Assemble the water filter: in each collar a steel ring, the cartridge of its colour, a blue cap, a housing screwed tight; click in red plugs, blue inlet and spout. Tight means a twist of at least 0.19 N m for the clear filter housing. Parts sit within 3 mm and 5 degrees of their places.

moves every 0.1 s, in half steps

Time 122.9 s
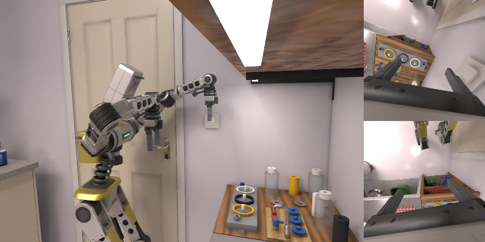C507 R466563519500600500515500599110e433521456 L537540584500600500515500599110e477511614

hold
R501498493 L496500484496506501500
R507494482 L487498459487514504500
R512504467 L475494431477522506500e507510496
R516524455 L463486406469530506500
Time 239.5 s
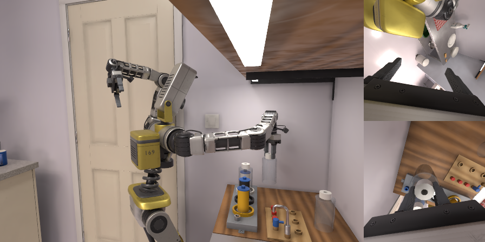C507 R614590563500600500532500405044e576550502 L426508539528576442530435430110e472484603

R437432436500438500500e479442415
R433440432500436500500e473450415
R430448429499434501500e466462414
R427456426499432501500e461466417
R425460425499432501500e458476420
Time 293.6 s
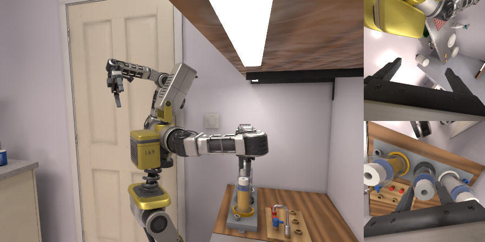C507 R574603539500600500465500594054e565549468 L426508539529576442530435430110e472484603

R500500500500406500500e500500500
R500500500500432500481
R501500501500476500500
R500502500500520500500
R500502500500570500500
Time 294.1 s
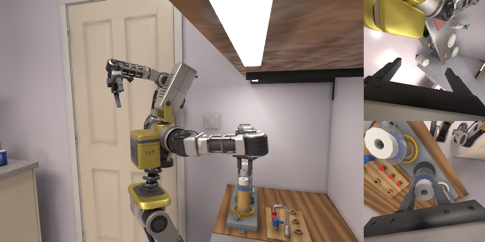C507 R574603539500600500430500571043e565549467 L426508539529576442530435430110e472483603

R500502500500604500500e500494503
R500502500500618500500
R500502500500620500500
R500502500500620500500
R500502500501620499500e499496499
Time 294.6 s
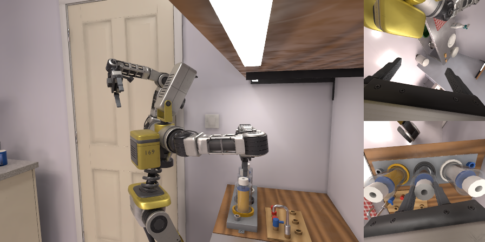C507 R574604539500600500525500597043e565548468 L426508539529576442530435430110e472484603

R500502500501620499500
R500502500501622499500
R500502500501622499500e499494501
R500502500501620499500
R499502499501620499500
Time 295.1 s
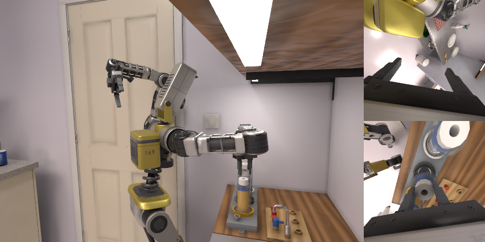C507 R574604539500600500598501521043e565547468 L426508539529576442530435430110e472484603

R499502499501620499500
R499502499500620497500e499492499
R499502499500620497500
R499502499500620497500
R499502499500620497500
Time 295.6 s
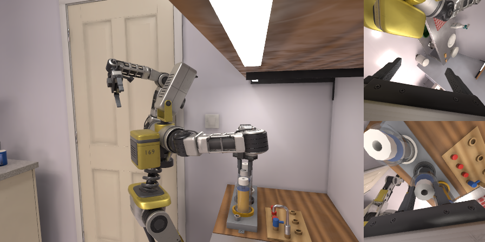C507 R575604539499600500563500422043e565546468 L426508539529576442531435430110e472483603

R499502499499620499500e500494503
R497502500499610499500
R497502500499568499500
hold
hold
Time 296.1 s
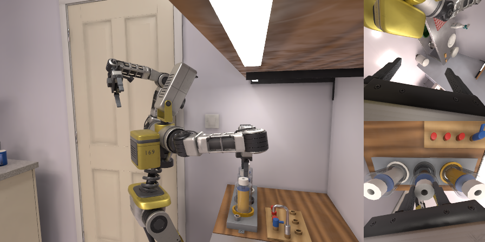C507 R575604539500600500494500400043e565546468 L426508539529576442531435430110e472484603

R497502500499504499500
R497502500499526499500
R497502500499550499500
R497502500500556500500
R497502500500550500500
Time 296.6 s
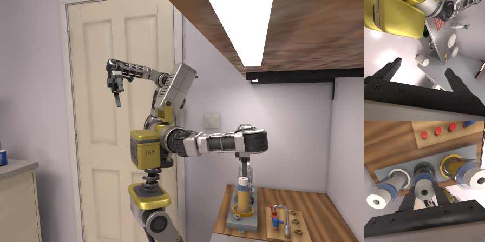C507 R575604539500600500465500406043e565546468 L426508539529576442530435430110e472484603

R497502500500546500500e500494503
R497502500500544500500
R497502500500544500500
R497502500500544500500
R499502501500546500500
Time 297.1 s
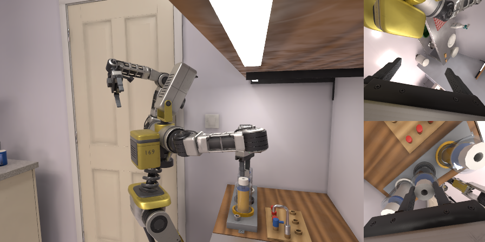C507 R575604539500600500430500428043e565545468 L426508539529576442531435430110e472483603

R499502501500546500500
R499502501500546500500
R499502501500546500500
R499502501500536500500e500494503
R500502497500526500500
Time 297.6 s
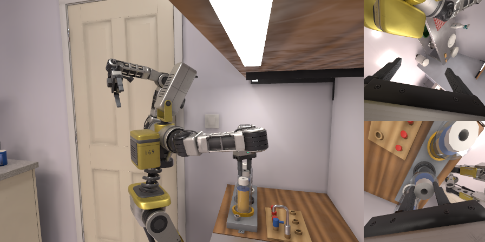C507 R574604540500600499410500456043e565545468 L426508540529576442531435430110e472484603

R501500499500492500500
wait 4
R500500497500498500511
hold
hold
hold
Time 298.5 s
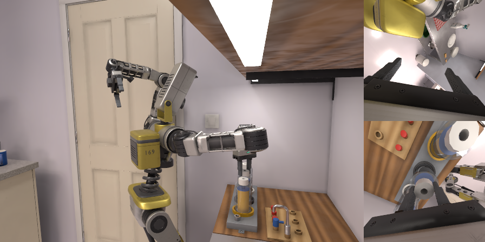C507 R574604540500600499411500455043e565544468 L426508540529576442530435430110e472484603

hold
R501500499
hold
hold
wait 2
R500478500
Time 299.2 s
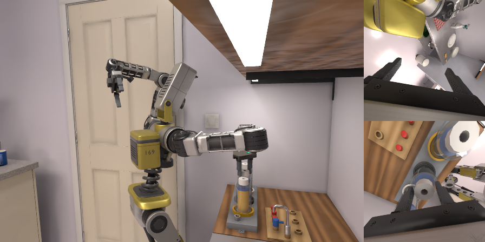C507 R574604539500600499411500454054e565544468 L426508539529576442530435430110e472484603

R501454499
R510440493
R521442487500502500486
R535462478
R549486470500504500500
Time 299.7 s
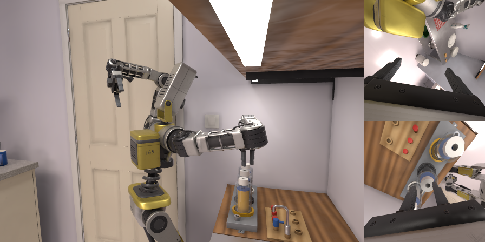C507 R579591537500600500411500455040e563541467 L426508539529576442530435430110e472484603

R562516460500504500500
R570540457500504500500
R570558457500506500500
R565570460500506500500
R555580464500506500500
